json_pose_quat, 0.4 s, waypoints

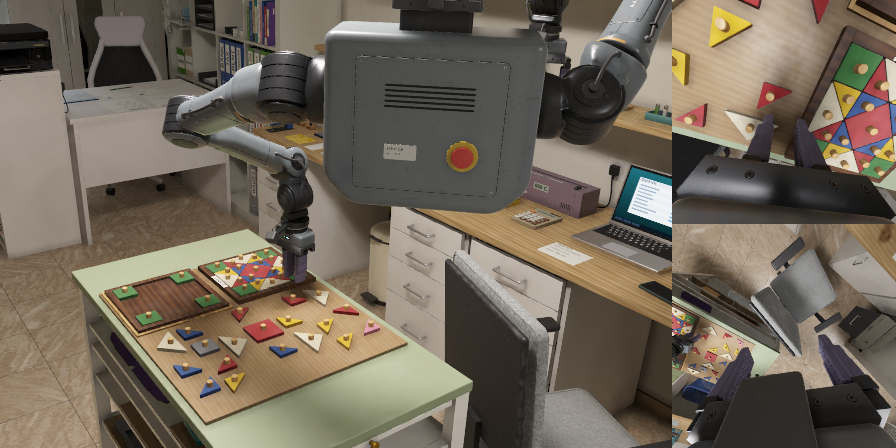R 495 -219 531, 0 0 -100, 0 -100 0, 94. L 396 317 68, 0 1 -100, 58 82 1, 30. Base. Camera -1138 -34 866, 91 15 -39, 17 -99 2
{"right": {"position": [0.495, -0.219, 0.531], "rotation": [0.001, 1.000, 0.000, 0.000], "gripper": 0.094}, "left": {"position": [0.396, 0.317, 0.068], "rotation": [0.002, -0.303, -0.953, -0.003], "gripper": 0.030}, "base": [0.000, 0.000, 0.000]}

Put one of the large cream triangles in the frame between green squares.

{"right": {"position": [0.496, -0.219, 0.531]}, "left": {"position": [0.393, 0.254, 0.059], "rotation": [0.002, -0.299, -0.954, -0.003]}}
